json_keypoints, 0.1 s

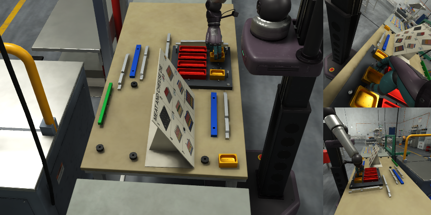R 227 -291 919, -8 1 -100, 0 100 1, 40, tips 15 19 124, 24 74 126, 7 74 125, -10 42 56, -22 42 51. Base. Camera 327 1266 2058, 9 -71 -70, -100 -9 -3
{"arm": {"points": [236.0, -291.4, 1038.3, 226.7, -320.8, 918.5, 227.0, -260.7, 918.8], "thumb": [14.7, 18.9, 124.4], "index": [24.2, 73.8, 125.5], "middle": [6.8, 74.2, 125.5], "ring": [-10.2, 41.7, 55.9], "little": [-21.8, 41.9, 50.6]}, "base": [0.0, 0.0, 0.000]}

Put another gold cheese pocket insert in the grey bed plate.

{"arm": {"points": [237.0, -291.4, 1036.7, 227.6, -313.4, 916.9, 228.0, -267.9, 917.2], "thumb": [18.2, 47.9, 116.4], "index": [22.5, 58.5, 122.3], "middle": [6.1, 59.6, 121.2], "ring": [-10.3, 42.9, 55.8], "little": [-21.4, 41.9, 50.5]}, "base": [0.1, 0.0, 0.000]}
